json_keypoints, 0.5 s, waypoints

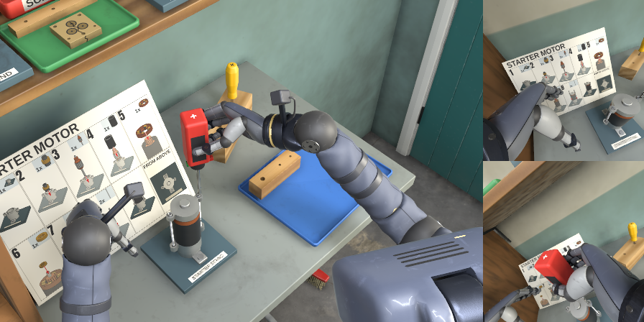R 622 -6 329, 16 91 -38, 99 -17 1, 36, tips 16 19 125, 22 70 125, 4 70 125, -12 70 121, -29 65 109. L 594 182 208, 10 -38 -92, -97 -24 0, 96, tips 15 12 123, 21 -106 124, 4 -106 125, -13 -107 122, -28 -104 102. Base. Camera -82 304 1145, 57 -33 -75, -49 -87 1
{"right": {"points": [603.4, -115.9, 374.7, 594.8, -1.7, 329.3, 650.1, -11.2, 329.6], "thumb": [16.2, 18.9, 124.6], "index": [22.3, 70.0, 125.5], "middle": [4.1, 69.9, 124.8], "ring": [-12.4, 70.0, 121.4], "little": [-28.7, 65.4, 109.0]}, "left": {"points": [582.4, 227.8, 318.8, 537.5, 168.2, 208.3, 650.2, 195.9, 208.6], "thumb": [15.1, 12.0, 123.1], "index": [21.1, -105.7, 124.2], "middle": [4.0, -106.2, 125.3], "ring": [-12.5, -106.9, 121.5], "little": [-28.1, -104.4, 102.2]}, "base": [0.0, 0.0, 0.000]}

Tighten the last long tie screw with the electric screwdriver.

{"right": {"points": [605.7, -115.3, 368.4, 604.0, -2.7, 322.2, 644.9, -9.7, 322.2], "thumb": [11.3, 51.9, 114.6], "index": [21.4, 53.8, 121.3], "middle": [4.7, 58.3, 120.2], "ring": [-12.2, 66.0, 120.5], "little": [-29.0, 65.3, 109.0]}, "left": {"points": [584.1, 227.6, 317.9, 539.1, 168.0, 207.5, 651.7, 195.8, 207.6]}}
